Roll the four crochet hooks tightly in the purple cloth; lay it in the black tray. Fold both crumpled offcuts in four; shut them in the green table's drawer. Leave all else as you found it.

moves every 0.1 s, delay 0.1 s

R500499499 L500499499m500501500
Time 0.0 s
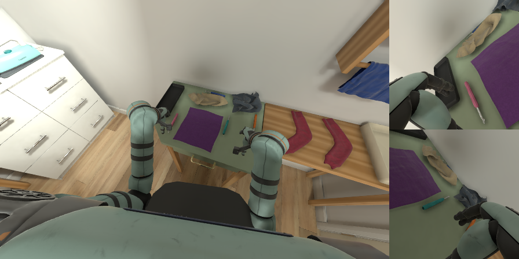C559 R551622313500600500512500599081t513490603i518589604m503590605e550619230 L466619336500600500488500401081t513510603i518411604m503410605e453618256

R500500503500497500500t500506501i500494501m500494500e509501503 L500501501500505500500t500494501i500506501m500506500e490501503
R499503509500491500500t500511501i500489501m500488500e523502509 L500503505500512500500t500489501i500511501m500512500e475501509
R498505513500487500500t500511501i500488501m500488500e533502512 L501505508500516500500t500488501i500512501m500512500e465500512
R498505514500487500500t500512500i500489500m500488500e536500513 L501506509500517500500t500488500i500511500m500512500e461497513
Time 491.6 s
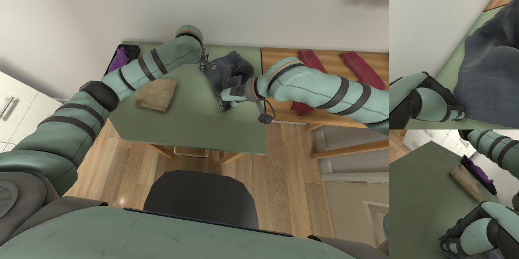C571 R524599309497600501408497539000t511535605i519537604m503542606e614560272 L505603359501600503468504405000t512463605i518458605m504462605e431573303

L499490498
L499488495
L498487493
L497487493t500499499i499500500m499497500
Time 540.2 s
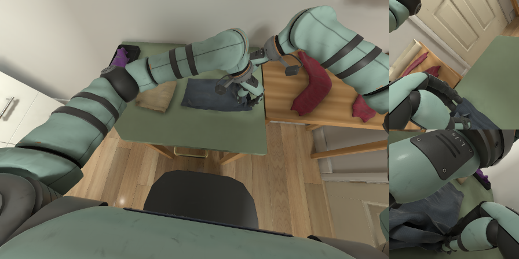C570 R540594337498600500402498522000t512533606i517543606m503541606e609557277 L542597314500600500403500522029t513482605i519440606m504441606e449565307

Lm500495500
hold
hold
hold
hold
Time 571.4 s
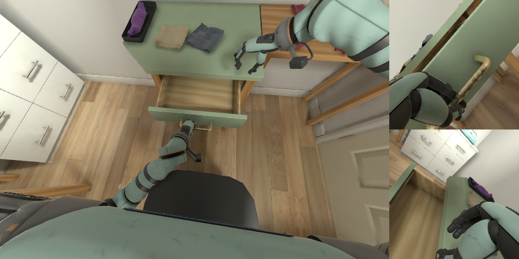C571 R538579334495600503413494550028t513519604i517559605m504560606e615547275 L493631300506597524479525405000t515458601i521454605m506463603e429614221

L501498496500501500500
hold
Li497517492
L500497496
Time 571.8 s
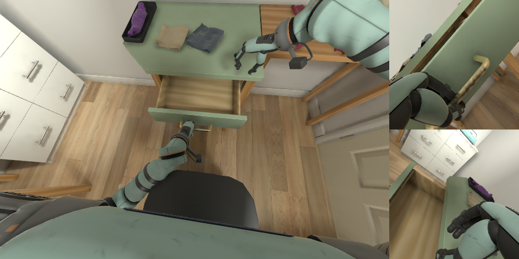C571 R538579334495600503413494550028t513519604i517559605m504560606e615547275 L493631299506597523478524405000t515458601i519454605m506463603e429614222

L500497494
L500498492
L499498491
L499497491
L500497492
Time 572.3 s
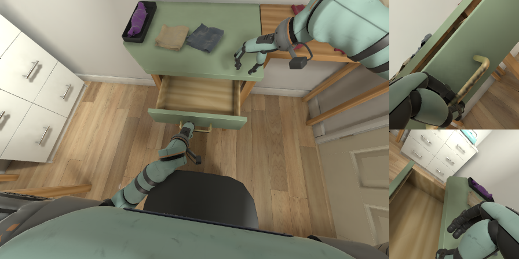C571 R538579334495600503413494550028t513519604i517559605m504560606e615547275 L492631298506597523478524405000t515458601i519454605m506463603e428614220

L500498493
L500498495501500500500
L500497498502500500500
hold
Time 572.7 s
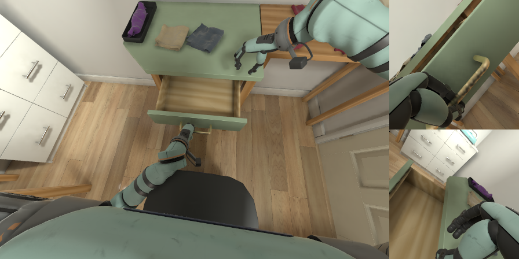C571 R538579334495600503413494550028t513519604i517559605m504560606e615547275 L492631296506597524479524405000t515458601i519454605m506463603e428614219

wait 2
Lt500493497i499509497m499502499
Lt500499500i500501500m500501500
L500498498501500500500t500501500i500499500m500499500
L500498498t500502500i500499500m501498500
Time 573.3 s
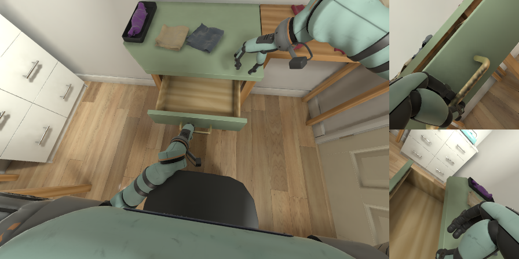C571 R538579334495600503413494550028t513519604i517559605m504560606e615547275 L492631297506597525478525406000t515459602i519453606m505463604e428614220

Lt500502500i500499499m501497500
L500498498501501500500t499504500i499498499m501496500
Lt498513502i500493499m501486501
Lt497517503i500492500m500482502
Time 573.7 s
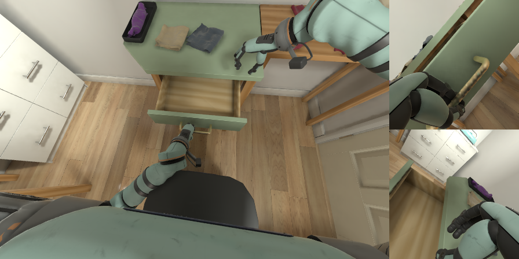C570 R538579334495600503413494550028t513519604i517559605m504560606e615547275 L493631297506596526478526406000t516460601i519450605m506460603e427614220

Lt497515503i500494500m499486501
L499499498t498509501i499497500m498492501
L499499498501500499500t499505501m498497501
Li499500500
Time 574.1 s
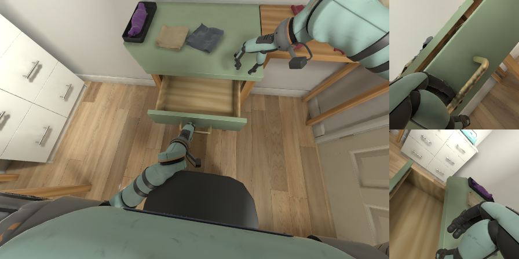C570 R538579334495600503413494550028t513519604i517559605m504560606e615547275 L492631296506596526478527406020t513476604i519443605m505444605e427614220

Lm499499500
hold
hold
L500490499498500501500
L500482498496500501500e513503503
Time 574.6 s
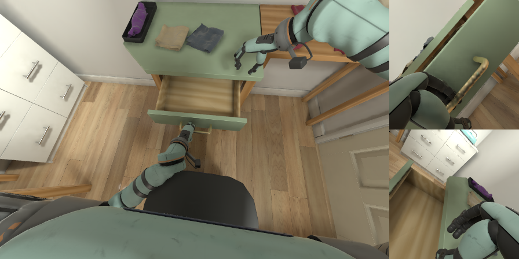C570 R538579334495600503413494550028t513519604i517559605m504560606e615547275 L492631296507596527478528406024t513479605i518443605m504442605e426614219

L499479498496500501500e511503508
L499480498495500501500e510504513
L499480500493503502500e514504519
L499480501491506504500e519504522
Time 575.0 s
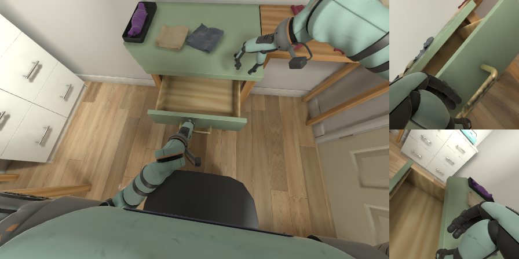C570 R538579334495600503413494550028t513519604i517559605m504560606e615547275 L492623295505598520477521405024t513479605i518443605m504442605e431615222

L499479501489507504500e524503523
L499479501489507504500e530502522
L499479502489507504500e536500519
L499480503490508504500e539498518
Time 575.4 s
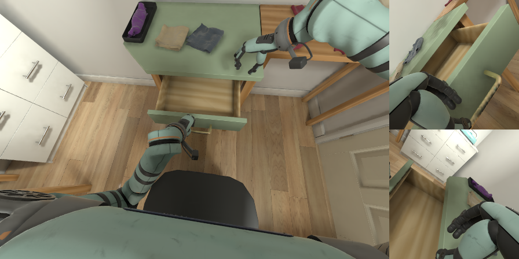C570 R538579334495600503413494550028t513519604i517559605m504560606e615547275 L492615296501600505467505406024t513479605i518443605m504442605e440616231

L498481511494510502500e526497526
L495482521498511501500e510496537
L494482526499511501500e501494542
L494483526500511501500e495492544
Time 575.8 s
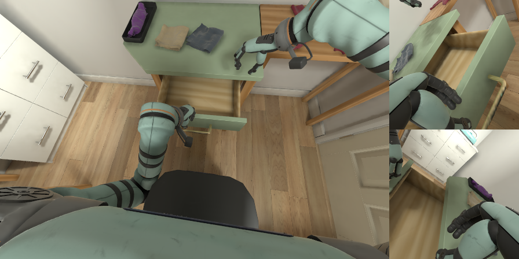C570 R538579334495600503413494550028t513519604i517559605m504560606e615547275 L491607301498600495454494411024t513479605i518443605m504442605e451615243

L495482526500511500500e487490545
L495482526500511500500e479487547
L495481526500512500500e471482548
L494482525500512500500e469479545
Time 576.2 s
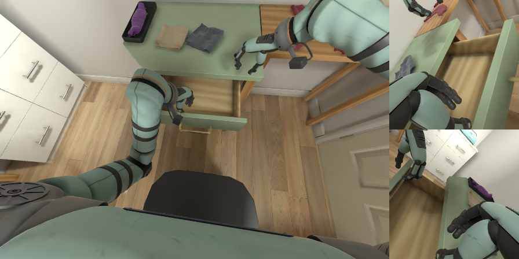C570 R538579334495600503413494550028t513519604i517559605m504560606e615547275 L488600313496600495440493420024t513479605i518443605m504442605e446611262

L492482520500512499500e471479535
L492482515501513498500e476481526
L492481513501514498500e480482521
L492482513501514498500e483482519
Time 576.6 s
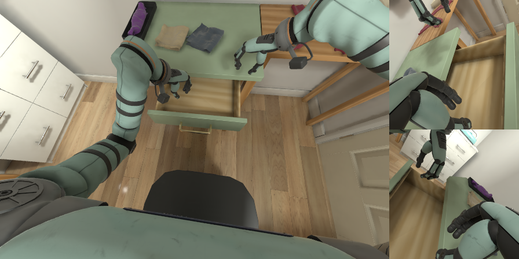C571 R538579334495600503413494550028t513519604i517559605m504560606e615547275 L486593322496600496426494433024t513479605i518443605m504442605e433601278

L492483513501513498500e489485516
L492483513501513498500
L492483513501514498500
L492483513501514498500
